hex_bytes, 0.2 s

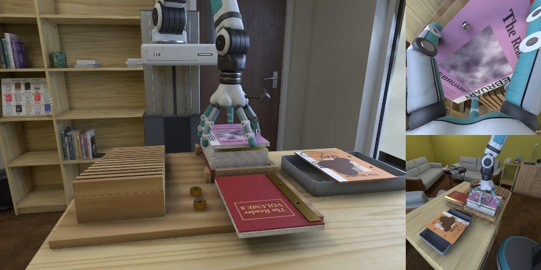R 68 201 723, -3 100 1, -99 -3 -14, 152, tips 0 -89 146, 112 -37 129, 43 69 149, -44 70 148, -112 -36 130. Base. Camera 303, 0 26 96, 100 1 0

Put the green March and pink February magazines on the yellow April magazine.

80380683E80080080021D800800800800800800800800800800800800800800800800800800
